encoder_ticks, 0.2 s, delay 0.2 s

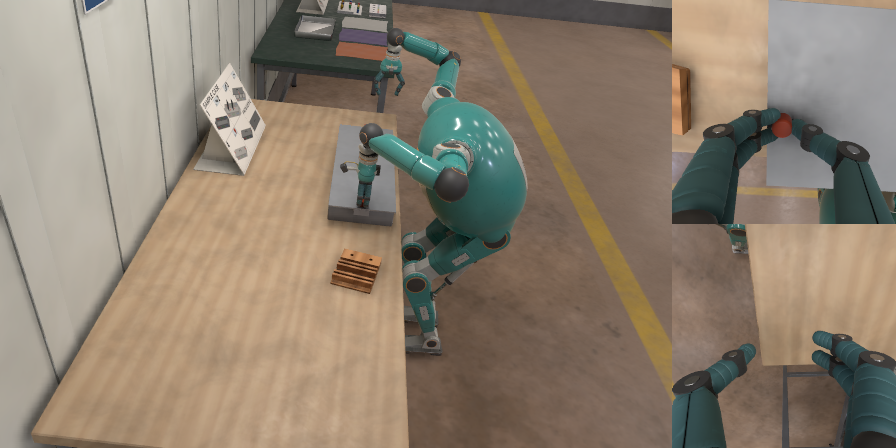R joints 134 132 -75 127 117 -110 27, 289 -439 163, 0 0 -100, 100 2 0, 60, tips 0 -39 145, 12 38 146, -12 38 146. L joints 119 114 -71 130 -67 93 -44, 363 353 103, 0 0 -100, 2 -100 0, 10, tips 0 14 144, 12 -12 146, -12 -13 146. Torso joints 337. Base. Camera 417 1869 1087, 1 -81 -58, -99 -8 8
3573,3554,1194,3490,3381,797,2352,60,0,-39,145,12,38,146,-12,38,146,3400,3349,1236,3532,1281,3110,1551,10,0,14,144,12,-12,146,-12,-13,146,337,0,0,2048

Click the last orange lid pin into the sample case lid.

3572,3551,1195,3489,3381,797,2354,60,0,-39,145,12,38,146,-12,38,146,3388,3350,1228,3538,1270,3094,1549,0,0,-11,131,12,8,136,-12,9,135,336,0,0,2048
